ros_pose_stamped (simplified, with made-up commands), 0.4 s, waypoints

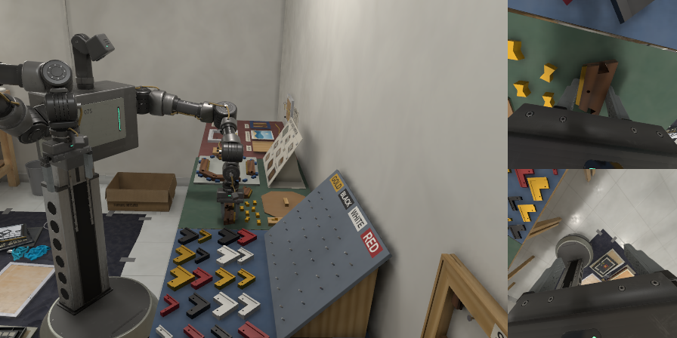R 450 -375 1172, 0 0 -100, 0 -100 0, 110. L 558 264 816, 0 0 -100, -84 -54 0, 47. Base. Camera 1412 -1010 1643, -47 80 -37, 85 52 5
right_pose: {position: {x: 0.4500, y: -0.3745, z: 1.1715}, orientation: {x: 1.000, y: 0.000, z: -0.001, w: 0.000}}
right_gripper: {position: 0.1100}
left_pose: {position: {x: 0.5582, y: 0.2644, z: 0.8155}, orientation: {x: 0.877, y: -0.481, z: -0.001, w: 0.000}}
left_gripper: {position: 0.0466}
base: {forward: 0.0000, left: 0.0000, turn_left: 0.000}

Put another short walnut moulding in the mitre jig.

right_pose: {position: {x: 0.4500, y: -0.3744, z: 1.1715}, orientation: {x: 1.000, y: 0.000, z: -0.001, w: 0.000}}
left_pose: {position: {x: 0.5588, y: 0.2641, z: 0.8278}, orientation: {x: 0.877, y: -0.481, z: 0.000, w: 0.000}}
left_gripper: {position: 0.0385}
